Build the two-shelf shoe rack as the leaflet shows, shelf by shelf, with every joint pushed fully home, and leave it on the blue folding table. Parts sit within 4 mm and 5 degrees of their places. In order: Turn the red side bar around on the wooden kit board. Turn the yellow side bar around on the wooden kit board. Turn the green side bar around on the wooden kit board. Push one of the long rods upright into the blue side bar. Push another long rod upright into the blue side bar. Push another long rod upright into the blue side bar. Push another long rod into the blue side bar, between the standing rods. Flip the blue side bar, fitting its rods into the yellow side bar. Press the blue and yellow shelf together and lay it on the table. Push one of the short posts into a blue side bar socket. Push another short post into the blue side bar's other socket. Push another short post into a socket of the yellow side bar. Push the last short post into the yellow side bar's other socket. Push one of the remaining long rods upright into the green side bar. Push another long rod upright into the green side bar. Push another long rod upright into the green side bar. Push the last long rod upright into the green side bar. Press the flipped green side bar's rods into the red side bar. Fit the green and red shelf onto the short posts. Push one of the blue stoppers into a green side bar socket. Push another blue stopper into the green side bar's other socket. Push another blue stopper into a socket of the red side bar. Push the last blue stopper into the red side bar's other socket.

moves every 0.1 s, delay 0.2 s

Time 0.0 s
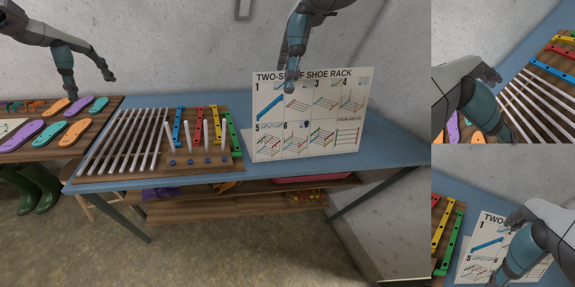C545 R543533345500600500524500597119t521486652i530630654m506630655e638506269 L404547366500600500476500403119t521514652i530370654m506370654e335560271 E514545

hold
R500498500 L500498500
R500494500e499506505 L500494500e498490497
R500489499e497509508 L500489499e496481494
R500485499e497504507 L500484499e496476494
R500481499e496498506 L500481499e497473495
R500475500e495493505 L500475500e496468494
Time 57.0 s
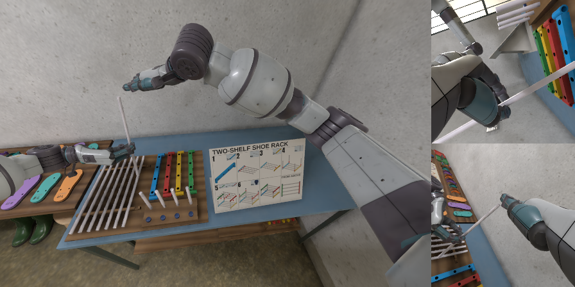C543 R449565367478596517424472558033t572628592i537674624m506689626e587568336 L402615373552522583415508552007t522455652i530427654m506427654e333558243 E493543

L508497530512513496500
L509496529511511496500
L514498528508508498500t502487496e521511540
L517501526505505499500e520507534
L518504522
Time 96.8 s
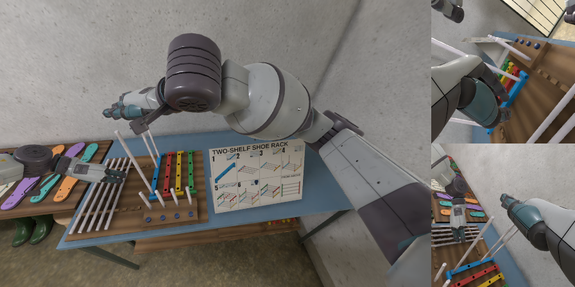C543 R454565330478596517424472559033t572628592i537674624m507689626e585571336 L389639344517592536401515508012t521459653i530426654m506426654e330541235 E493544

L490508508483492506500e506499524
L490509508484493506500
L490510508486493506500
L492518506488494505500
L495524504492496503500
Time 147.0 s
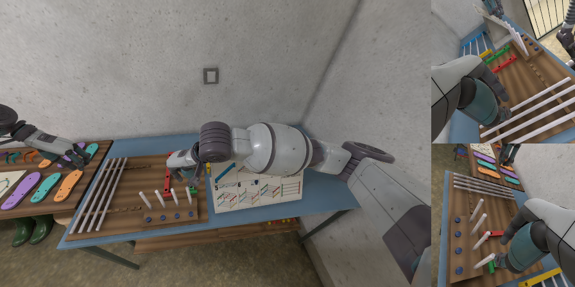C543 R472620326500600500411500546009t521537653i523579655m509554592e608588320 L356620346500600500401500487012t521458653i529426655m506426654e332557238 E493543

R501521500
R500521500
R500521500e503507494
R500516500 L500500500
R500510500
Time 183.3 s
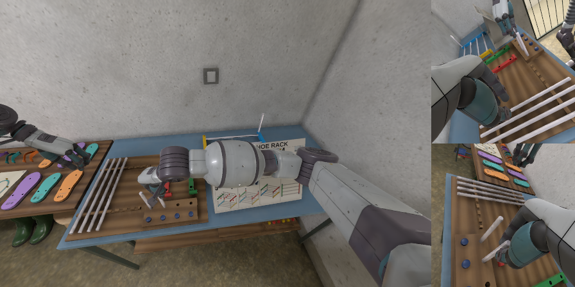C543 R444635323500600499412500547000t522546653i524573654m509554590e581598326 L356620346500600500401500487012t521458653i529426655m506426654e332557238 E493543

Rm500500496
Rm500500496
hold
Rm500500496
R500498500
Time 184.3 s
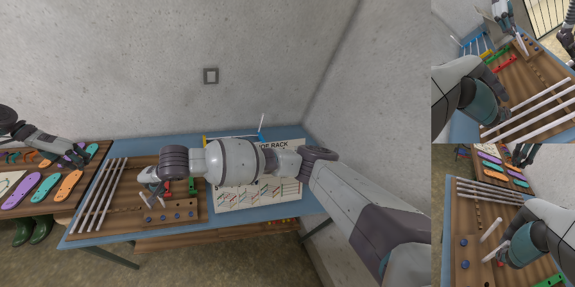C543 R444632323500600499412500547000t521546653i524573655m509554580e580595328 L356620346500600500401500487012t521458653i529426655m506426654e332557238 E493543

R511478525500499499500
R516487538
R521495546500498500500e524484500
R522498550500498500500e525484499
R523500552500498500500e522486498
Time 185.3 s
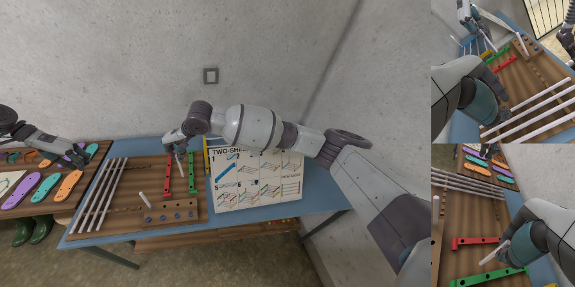C543 R461621363501600499409501541000t521546653i524573655m509556579e596580329 L356620346500600500401500487012t521458653i529426655m506426654e332557238 E493543

R522500551501498500500e503490502
R521500551501498500500
R517499552501498500500
R513501552500498499500
R510500554500498499500
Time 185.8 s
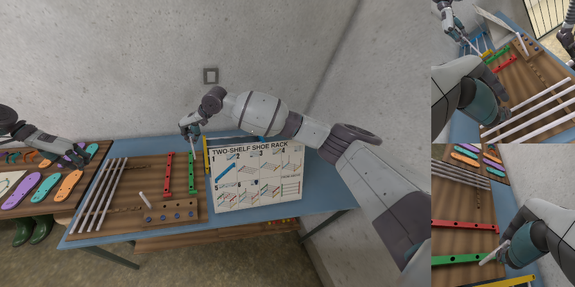C543 R473621391501600499407501538000t521546653i524573655m509556579e596577331 L356620346500600500401500487012t521458653i529426655m506426654e332557238 E493543

R508500555501498500500e474492512
R507500555501498500500e470490512
R507499554e465490513
R506500553501498499500e460490513
R506503550e456489512
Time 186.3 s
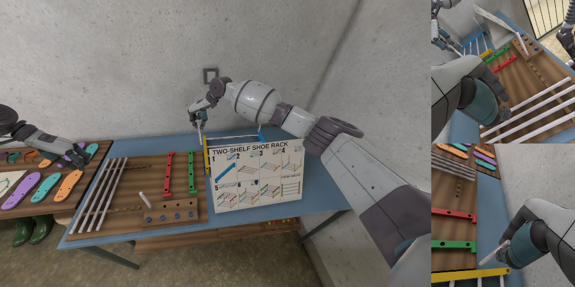C543 R478622420501600498406501533000t521546653i524573655m509556579e581573337 L356620346500600500401500487012t521458653i529426655m506426654e332557238 E493543

R504508540501499499500
R503510527
R502514512501499499500
R500510504
R500504500
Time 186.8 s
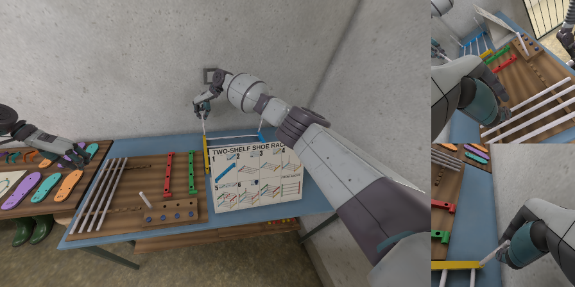C543 R482625441501600498405502531000t521546653i524573655m509556579e562570341 L357620346500600500401500488012t521458653i529426655m506426654e332557238 E493543

hold
hold
hold
R500499501500500502500
R500496502500500504500
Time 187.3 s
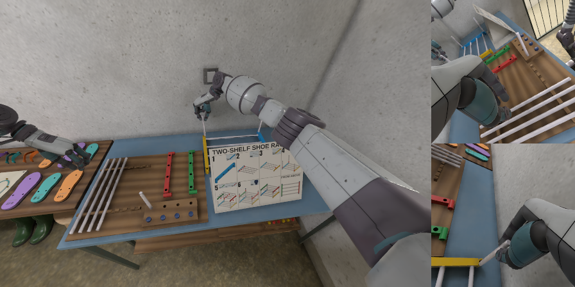C543 R481627441502600499405502530000t521546653i524573655m509556579e562570341 L356620346500600500401500487012t521458653i529426655m506426654e332557238 E493543

hold
R500500500500501502500
R500501500
hold
hold
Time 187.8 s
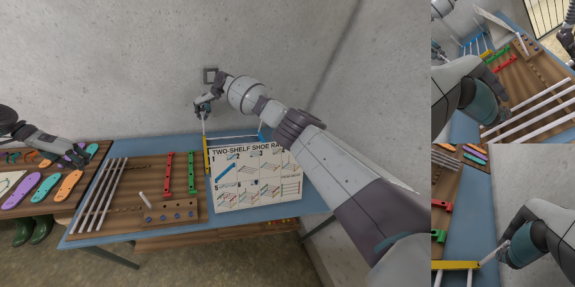C543 R481626442497600499405498531000t521546653i524573655m509556579e563571340 L356620346500600500401500487012t521458653i529426655m506426654e332557238 E493543

hold
R500502500
R500504500
R500505500
R500504500
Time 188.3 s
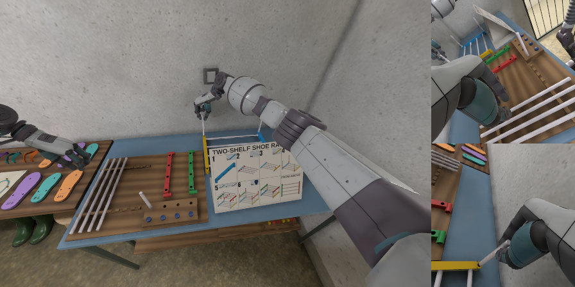C543 R481627442497600499405498531000t521546653i524573655m509556579e563572340 L356620346500600500401500487012t521458653i529426655m506426654e332557238 E493543

R500503500
R500503500
hold
R500502500
hold
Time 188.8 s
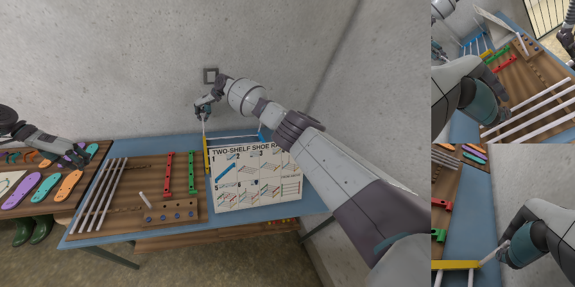C543 R481629442497600499405498531000t521546653i524573655m509556579e563572340 L356620346500600500401500487012t521458653i529426655m506426654e332557238 E493543

hold
hold
R500502500t502513496i502486496
R500505499t502514495i502485495m500499501
R500506499t501505499i501495499m500500501
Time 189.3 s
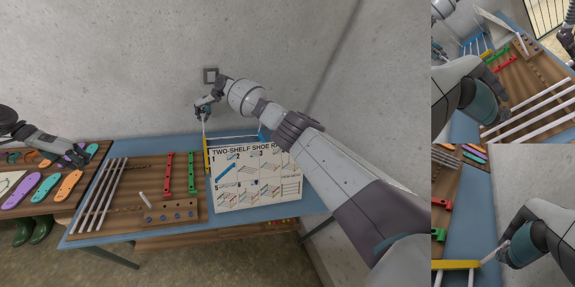C543 R481629442497600499405498531000t521546653i524573655m509556579e563573340 L356620346500600500401500487012t521458653i529426655m506426654e332557238 E493543

R500505500t500499500i500501500m500501500
Ri500501500m500501499
Rt500499500i500501500
R500495500t500499500i500501500
R500489500t500497500i499503500
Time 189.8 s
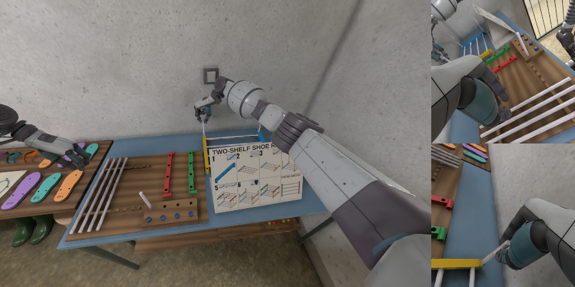C543 R481631442497600499405498531001t521544653i524575655m509557579e562574340 L356620346500600500401500487012t521458653i529426655m506426654e332557238 E493543

R500481500t500496499i499504499
R500478500t500496500m500499502
R500480500t500497500i500501500m500499506e503488503
R499486500m500498509e501490503
Rm500499505e500495502
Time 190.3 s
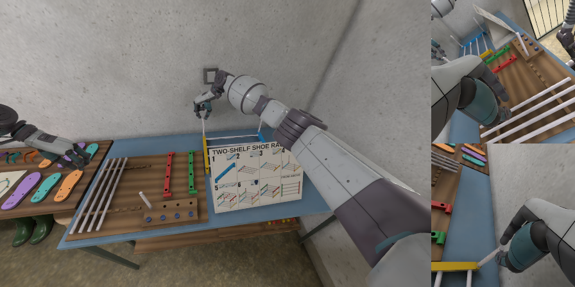C543 R481622442497600499405498531007t521540653i523579654m509556581e564570341 L356620346500600500401500487012t521458653i529426655m506426654e332557238 E493543

R500499500m500498505
Rm500499505
Rt500501500i500498500m499500506
Rt500505500i500495500
hold
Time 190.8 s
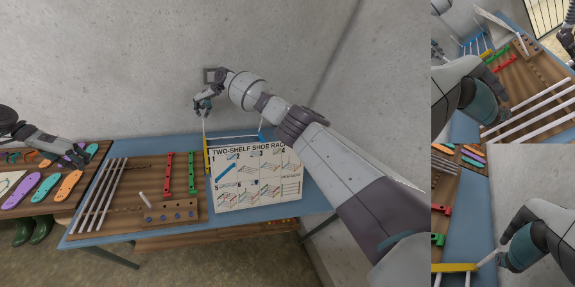C543 R481620442497600499405498531006t521539653i524578655m509553591e564568341 L356620346500600500401500487012t521458653i529426655m506426654e332557238 E493543

Ri500495500
Rt500504500i500495500
Rt500504500i501495500
Rt500504500i501494500
Rt500504500i501494500
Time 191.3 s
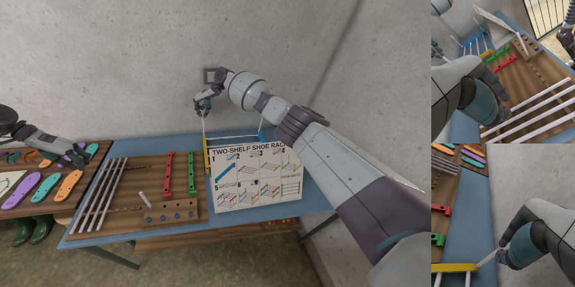C543 R481621442497600499405498531000t521545653i524570655m508554592e564568341 L356620346500600500401500487012t521458653i529426655m506426654e332557238 E493543

Rt500504500
Rt500502500i500498500
Rt501510497i502489496m501500499
Rt501513495i502486495m501500496
Rt500505499i500496499
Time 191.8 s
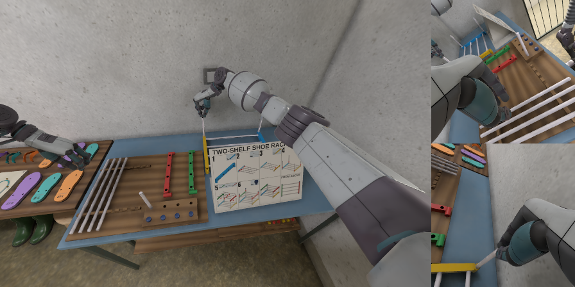C543 R481621442497600499405498531000t521549653i525565655m508554592e564568341 L356620346500600500401500487012t521458653i529426655m506426654e332557238 E493543

Rt500504500i499501501m500500496
Rt500503499i500502500
Rm500500501
Rt501504498i501497499
R500501500i501496499m500501500
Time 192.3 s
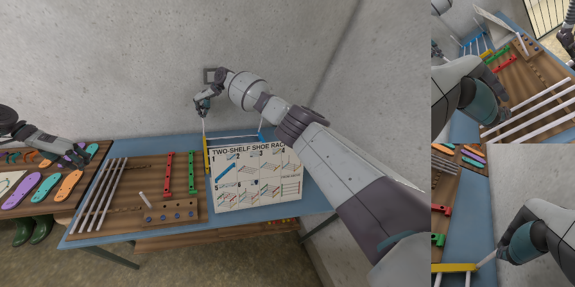C543 R481620442497600499405498531000t521549653i525566655m509554588e564568341 L356620346500600500401500487012t521458653i529426655m506426654e332557238 E493543

R500503500m500500498
R500506500m500500497
R500507500
R500507500
R500508500t501510497i501490497
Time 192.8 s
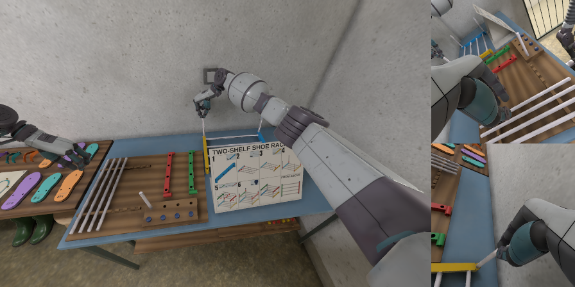C543 R481622442497600499405498531000t521550653i525566655m509554586e564569341 L356620346500600500401500487012t521458653i529426655m506426654e332557238 E493543

R500511500t503525490i504475489m500500499
R501513500t505538482i507463480m500500497
R502515501t506539480i508462478m500500496
R502516501t507539481i508462479m500500496
R502517501m500500497
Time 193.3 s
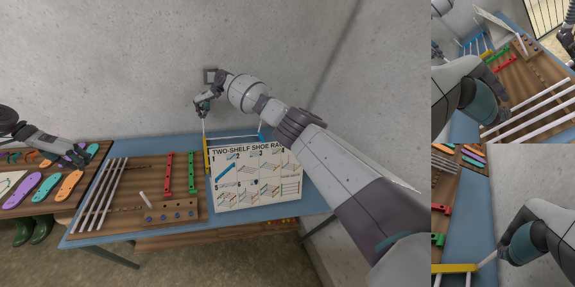C543 R480623443497600500405497531000t519551652i525564655m509554583e563570342 L356620347500600500401500487012t521458653i529426655m506426654e332557239 E493543

R502517501m500501497
R502518501
Rm500501498
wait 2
R502516501t507533485i507467483
R502513501t505527489i505473488
R501508502t505522492i504479491
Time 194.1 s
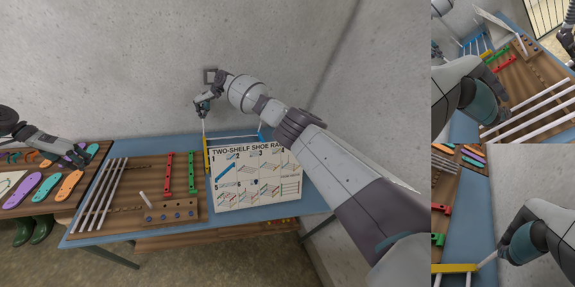C543 R480623443496600500405497531000t519552652i525563655m509556579e563570342 L356620347500600500401500487012t521458653i529426655m506426654e332557239 E493543

R501500501t504520493i503481492
R499491495t504512495i502489495m500500503
R495482487t502496499i498507500m500500507
R489481473500501500500t501485500i495515500m500497511
R484489460t501485501i497515500m500499511e530504494
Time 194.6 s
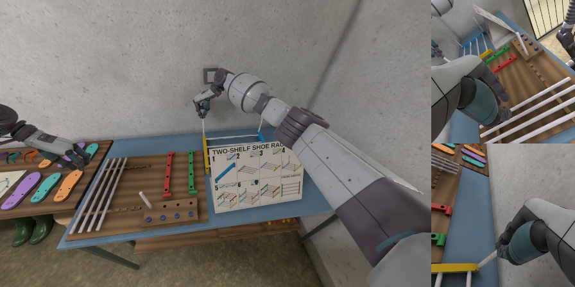C543 R480620440497600499405498531000t521552653i528564655m509555580e567569340 L357620346500600500401500487012t521458653i529426655m506426654e332556237 E493544

R482498453499502499500i498511500
R480500452499502500500
R479502452499502500500
R479502451499502500500
R479501450499502500500e514504495
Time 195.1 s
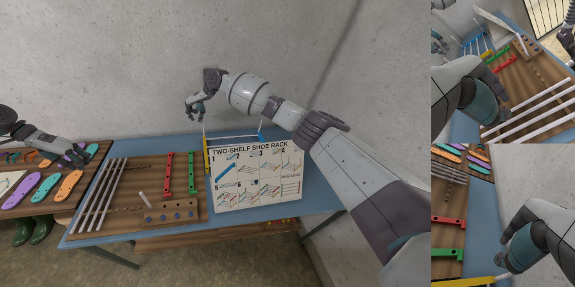C543 R471616418498600500406498534010t521536653i523580655m509554592e581573337 L356619346500600500401500487012t521458653i529426655m506426654e332557238 E493543

R480501450499502500500e511502496
R479500451e507503497
R479502451499501500500e503505498
R479502451499502500500e500505499
R479501451499502500500
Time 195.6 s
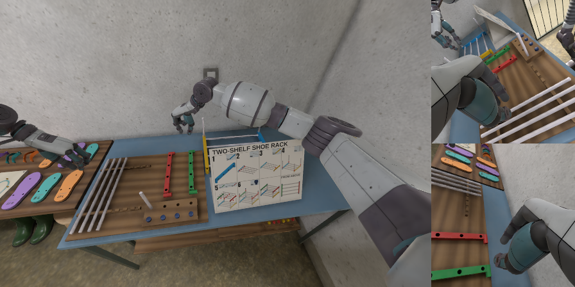C543 R459616391499600500407499538011t522536653i523580655m509554592e587575335 L356619346500600500401500487012t521458653i529426655m506426654e332557238 E493543

R479500451499502500500
R479501450499502499500
R480501451
R479501451500502499500e487505502
R479501451e484504503
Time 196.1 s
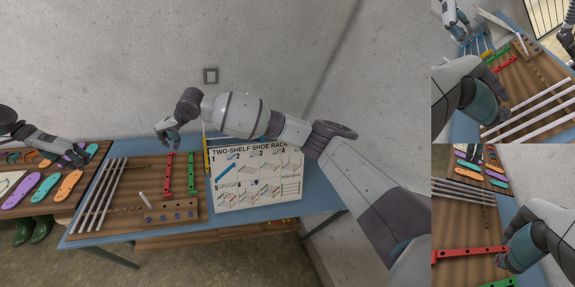C543 R448616364500600499409500542011t522536653i523580655m509554592e583578335 L356619346500600500401500487012t521458653i529426655m506426654e332557238 E493543

R479500451499502500500e481506502
R479501451499502500500e477508502
R479500451
R480502453499501499500
R482504458499502499500
